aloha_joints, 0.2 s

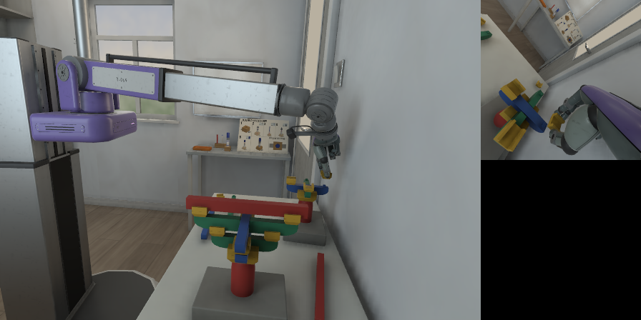R joints 26 85 318 42 -81 -114, 834 -245 948, 29 -4 -96, 23 97 3, 23, tips 15 27 122, 23 64 123, 7 65 123, -8 28 65, -17 31 57. Torso joints 711. Base. Camera 539 -983 1149, 5 97 -23, 100 -5 4
[0.455, 1.484, 0.318, 0.735, -1.419, -1.982, 0.25, 0.015, 0.027, 0.122, 0.023, 0.064, 0.123, 0.007, 0.065, 0.123, -0.008, 0.028, 0.065, -0.017, 0.031, 0.057, 0.711, 0.000, 0.000, 0.000]

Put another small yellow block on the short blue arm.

[0.453, 1.467, 0.313, 0.736, -1.379, -1.970, 0.09, 0.018, 0.045, 0.116, 0.022, 0.054, 0.121, 0.006, 0.057, 0.121, -0.008, 0.029, 0.063, -0.017, 0.031, 0.057, 0.711, 0.000, 0.000, 0.000]
